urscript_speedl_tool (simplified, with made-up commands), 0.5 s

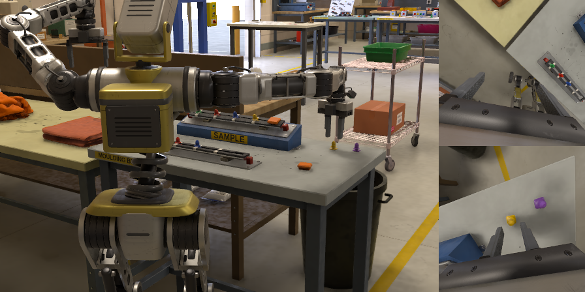R 392 514 1927, -1 100 0, 78 0 -63, 36. L -456 256 1970, 0 100 0, 100 0 -7, 110. Base. Camera 569, -1 27 96, 100 2 0

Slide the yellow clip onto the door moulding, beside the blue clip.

right: speedl(in_tool([0.003, 0.001, 0.027, 0.00, 0.00, 0.09]), a=5)
right: rq_move(172)
left: speedl(in_tool([0.000, 0.000, 0.000, 0.00, 0.00, 0.00]), a=5)
left: rq_move(0)
set_base([0.000, 0.000, 0.000])
